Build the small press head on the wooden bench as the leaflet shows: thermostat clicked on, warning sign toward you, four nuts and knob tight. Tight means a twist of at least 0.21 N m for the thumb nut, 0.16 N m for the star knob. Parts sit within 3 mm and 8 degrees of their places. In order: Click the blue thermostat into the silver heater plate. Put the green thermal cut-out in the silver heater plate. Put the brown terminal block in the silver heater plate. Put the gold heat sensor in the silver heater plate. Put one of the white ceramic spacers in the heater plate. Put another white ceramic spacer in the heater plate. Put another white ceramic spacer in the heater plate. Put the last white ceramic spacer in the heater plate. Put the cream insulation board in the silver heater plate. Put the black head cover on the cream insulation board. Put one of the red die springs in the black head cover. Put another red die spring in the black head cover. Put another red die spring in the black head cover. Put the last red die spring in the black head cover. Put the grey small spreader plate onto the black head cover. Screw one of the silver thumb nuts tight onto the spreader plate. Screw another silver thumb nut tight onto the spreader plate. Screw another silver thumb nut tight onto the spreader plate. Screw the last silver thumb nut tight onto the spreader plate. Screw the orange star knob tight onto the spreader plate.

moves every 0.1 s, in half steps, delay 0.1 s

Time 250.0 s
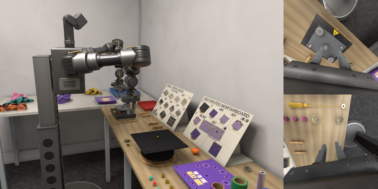C513 R491615590500600500417500444029e507519538 L463615681500600500419500559044e449510729

L495514606502404501500
L495518606502404501500e419536579
L495518606500404500500e415542574
L493524606500404500500e421540562
L495526606502406501500e430528548
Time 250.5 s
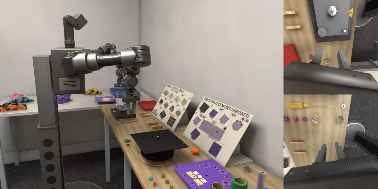C513 R491615590500600500417500444029e507519538 L461620707500600499402499480044e429520749

L495528606502406501500e433524541
L495530606501404498500e437524534
L496530605501404498500e441524529
L496534605503406499500
L495538606502404501500
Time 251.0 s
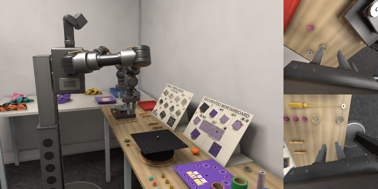C513 R491615589500600500417500444029e507519538 L460627734500600499449499414044e414526757

L496542605500406500500
L495548606501406498500
L496560600503410499500
L495570589503420499500
L499568557501448498500
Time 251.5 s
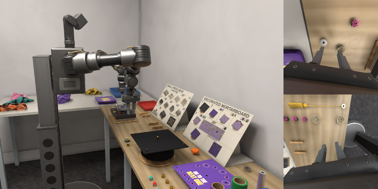C513 R491615590500600500417500444029e507519538 L459640759500600499524500403044e409536759

L501558525501476498500
L503534504
hold
L501500498
hold
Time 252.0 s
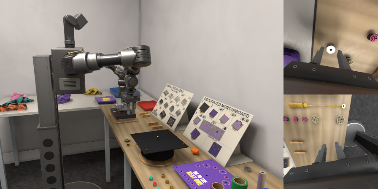C513 R491615590500600500417500444029e507519538 L459648762500600500534500406044e411541758

hold
hold
hold
hold
hold
L500518500e513502495
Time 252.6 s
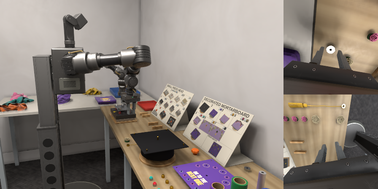C513 R491615590500600500417500444029e507519538 L459648762500600500534500406044e411541758

L500534500500500500480e517514493
L500532500
hold
hold
hold
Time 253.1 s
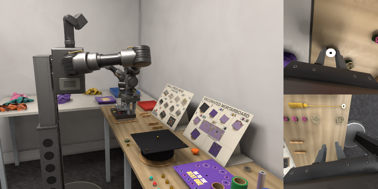C513 R491615590500600500417500444029e507519538 L459653762500600500534500406029e413543757

L500500500500500500491
hold
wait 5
L501474489500492500500
L501444476500480500500
L498418445500452500500
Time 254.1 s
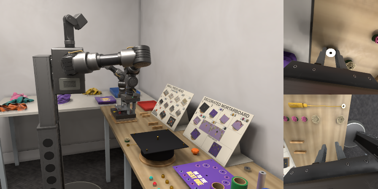C513 R491615590500600500417500444029e507519538 L460650761500600500537500407028e411540758

L495408415499426502500
L493404392499408502500
L493410387499402502500e499466502
Re500500500 L494420390499402502500e515468496
Re499500502 L494428397499410502500e529470492
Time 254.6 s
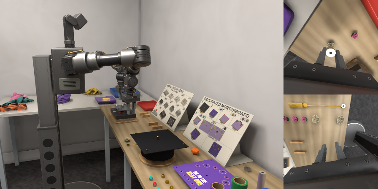C513 R491615590500600500417500444029e507519538 L458629739501600500587499450028e408532760

L495442415499426502500e529470490
L496460440499448502500e527466491
L498480468499470502500
L500494487
L499500497
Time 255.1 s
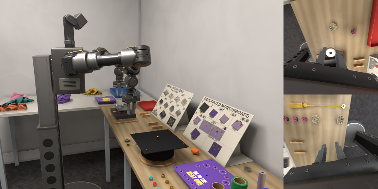C513 R491615589500600500417500444029e507519538 L457618724500600501600500496028e413526758

hold
hold
hold
B500500501
hold
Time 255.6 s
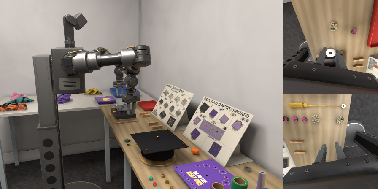C513 R491615590500600500417500444029e507519538 L457618723500600500600500496028e413526758

hold
hold
hold
hold
L499500488500490500500
L499500475500478500500
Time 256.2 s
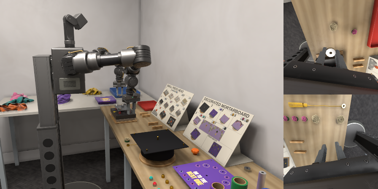C513 R491615590500600500417500444029e507519538 L457618724500600500600500497028e413526758

L498500454500462500500e528496489
L497498438500448500500e544486479
L497498420500434500500e559484471
L496500411500422500500e565494467
L495502404498416499500e571502459
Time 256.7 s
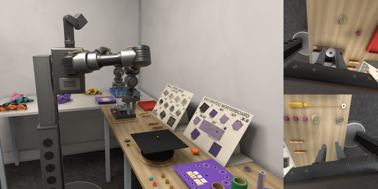C513 R491615590500600500417500444029e507519538 L456618710500600501593500537028e424524752

L494504403498414499500e574504454
L494504412497422501500
L494508426499434502500
L498510445500450500500
L497514461500466500500
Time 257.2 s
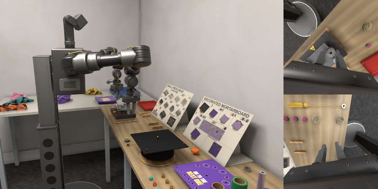C513 R491615590500600500417500444029e507519538 L455619689500600500552500586028e441526741

L499520479500480500500
L498522490
L498516499
L500506500498500499500
hold
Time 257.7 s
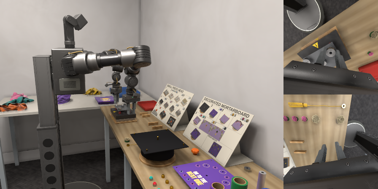C513 R491615590500600500417500444029e507519538 L454624685500600500541500591028e443530738

hold
hold
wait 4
L500500500
L500504500
L501508498
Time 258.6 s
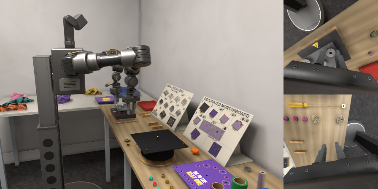C513 R491615590500600500417500444029e507519538 L455624685500600500541500591028e443530739

L501510498
L500510500
L500510500
L500512500
L500512500
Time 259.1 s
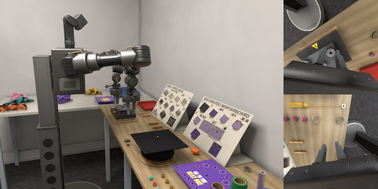C513 R491615590500600500417500444029e507519538 L455627685500600500541500591028e443532738

L500510500
L500510500
L500508500
hold
hold
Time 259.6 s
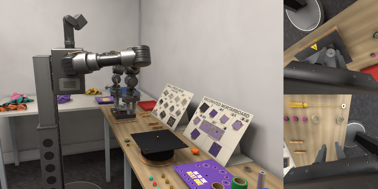C513 R491615590500600500417500444029e507519538 L454628685500600500541500591028e443534738

hold
L501502498500544500500
Re502500501 L501502498500590500500e504496495
L501502498500618500500
L501502498500622500500
L501502498500620500500
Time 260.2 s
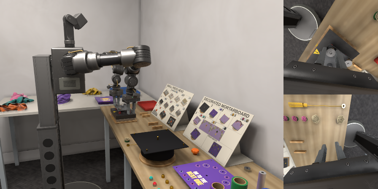C513 R491615590500600500417500444029e507519538 L454628685500600500585500553028e444533738

Re499500502 L501502498500618500500e504496497
L501502498500620500500
L501502498500622500500
L501502498500620500500
L501502498500620500500e503498499
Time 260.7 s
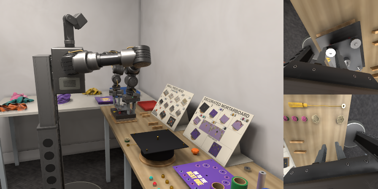C513 R491615590500600500417500444029e507519538 L454629685500600500590500456028e444533738

L501502498500620500500
L501502498500620500500
L501502498500622500500e503496499
L501502498500622500500
L501504498500622500500
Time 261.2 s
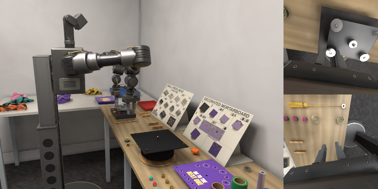C513 R491615590500600500417500444029e507519538 L454629685500600500509500400028e444532737

L501504498500618500500e503500499
L501504498500620500500
L501504498500620500500
L501504498500618500500e503500499
L501504498500618500500
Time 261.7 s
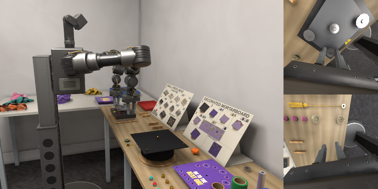C513 R491615590500600500417500444029e507519538 L454629685500600500420500441028e445532737

L501504498500620500500
L501504498500622500500e503500499
L501504498500622500500
L501504498500612500514
L501504498499574502509
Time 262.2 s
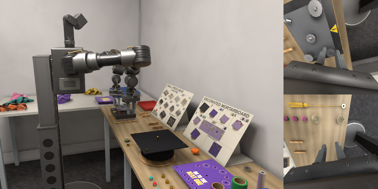C513 R491615590500600500417500444029e507519538 L454629685500600500407500537028e445531737

hold
hold
hold
hold
hold
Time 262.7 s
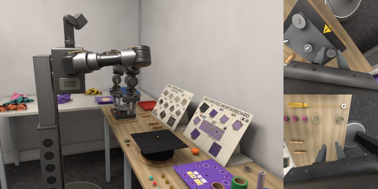C513 R491615590500600500417500444029e507519538 L455629684499600500418500557037e445532737

hold
L499498502
hold
hold
hold
L500500500500456500500e503496499
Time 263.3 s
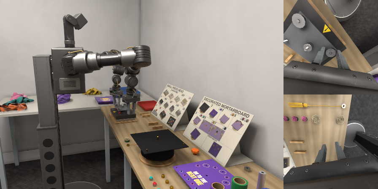C513 R491615590500600500417500444029e507519538 L454629685499600500418500557037e445531737

L500500500500412500500
L500500500501384498500
L498500499501382498500
L498500499500382500500e502500501
L500500500500384500500
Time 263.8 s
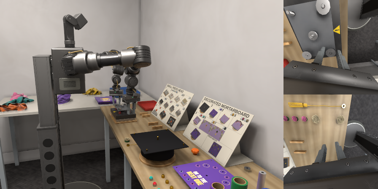C513 R491615590500600500417500444029e507519538 L454629685500600500402500482037e444532737

L503500499500384500500
L501500498500382500500
L500500500500382500500e500500500
L497500501500382500500
L500498500500382500500
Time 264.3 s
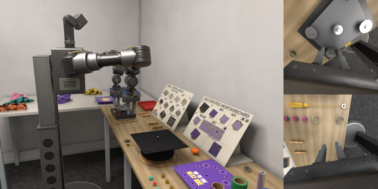C513 R491615590500600500417500444029e507519538 L455629685500600500462500408037e444532738

L500500500500382500500
L500500500500384500500e501498498
L500500500500382500500
L500498500500380500500
L500498500500380500500
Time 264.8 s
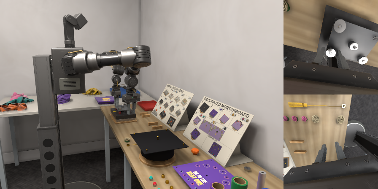C513 R491615590500600500417500444029e507519538 L455629685500600500557500418037e444533738

L498500499500382500500e502500496
L500500500502382501500
L500500500502382501500
L500500500500382500500
L500500500500382500500
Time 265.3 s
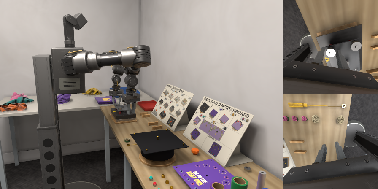C513 R491615590500600500417500444029e507519538 L454629685500600500600500505037e444534738

L500500500500382500500e502496501
L500500500500382500500
L500498500500390500462
L500498500500428500500
L498500499500468500500
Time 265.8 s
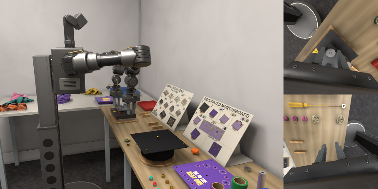C513 R491615590500600500417500444029e507519538 L455629685500600500552500585035e444534738

hold
hold
hold
L500500500500546500500
L500500500500590500500
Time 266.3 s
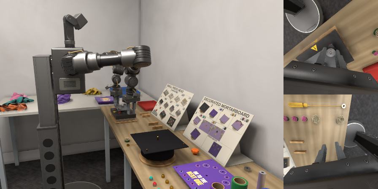C513 R491615590500600500417500444029e507519538 L455629685500600500554500584028e444534738

Re500498500 L500502500500618500500e501496498
L500502500500620500500
L500502500500620500500
L500502500500618500500
L500502500500618500500e501496498
